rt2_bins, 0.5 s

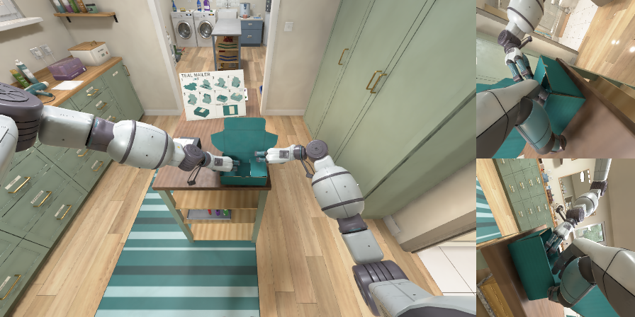R 690 -126 928, 62 38 -69, -24 92 30, 29, tips 21 33 153, 30 83 155, 6 82 155. L 676 67 876, 60 -3 -80, 2 100 -2, 59, tips 21 -19 153, 30 -102 155, 6 -96 154. Base. Head 0 47. Camera 107 0 1546, 68 0 -73, 0 -100 0

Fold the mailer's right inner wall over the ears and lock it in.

0 117 130 97 93 145 98 192 129 127 128 128 128 128 128 129 128 128 128 128 128 128 128 134 128 128 128 128 129 127 128 128 128 128 128 128 128 128
